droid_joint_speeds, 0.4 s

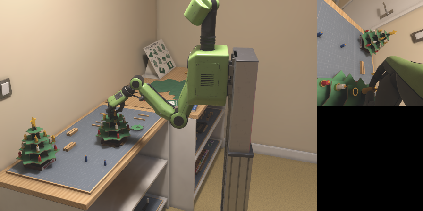R joints 14 -4 122 -91 -47, 529 -157 200, 29 -38 -88, 80 60 0, 1, tips 18 34 106, 19 57 108, 6 44 65, -10 42 58. Torso joints 774. Base. Camera 46 1506 949, 13 -91 -38, -99 -14 -1

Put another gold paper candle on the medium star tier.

[-0.06, 0.02, -0.10, 0.11, 0.23, 1.00, 0.000, 0.000, 0.000, 0.000, 0.000, 0.000, 0.000, 0.000, 0.000, 0.000, 0.000, 0.000, 0.000, 0.000, 0.000, 0.000]
